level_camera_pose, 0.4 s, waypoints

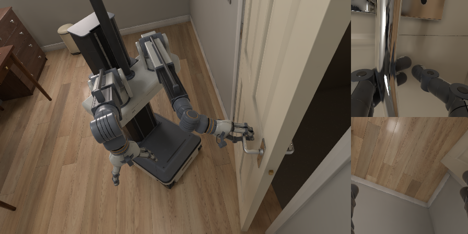R -243 665 322, 0 100 -1, 82 0 57, 126, tips 0 -75 146, 12 74 147, -12 74 147. L 172 740 462, 90 42 -10, -42 91 1, 2, tips 0 11 145, 12 -6 146, -12 -10 146. Camera 1730, -12 77 62, 99 15 0
R439666331500600499582500557126t500500500i500500500m500500500 L543685366590542490458591501002t500500500i500500500m500500500

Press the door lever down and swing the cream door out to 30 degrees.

L526684369590542486459591506005i500495501
